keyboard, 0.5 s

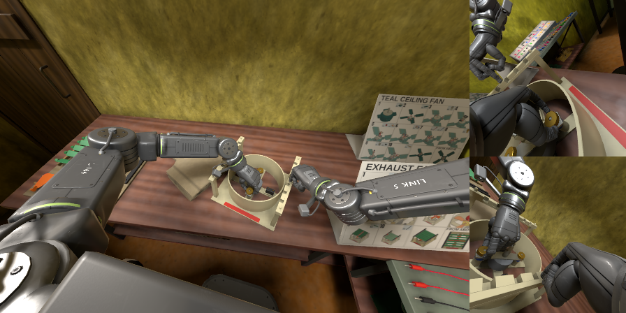R 191 469 302, -10 94 34, -24 -35 91, 0, tips 18 37 68, 14 42 105, 5 37 63, -9 34 55, -19 32 50. L 55 555 317, 4 100 -2, -88 4 47, 14, tips 12 -23 103, 12 -62 104, 6 -37 53, -8 -36 47, -18 -35 43. Base. Head 14 49. Camera 1416, 0 75 66, 100 0 0

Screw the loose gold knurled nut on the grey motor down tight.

L> r2 s1 q16 z6 thumb 0 6 1 index 0 3 1 middle 0 0 7 ring 0 2 3 little 1 2 5
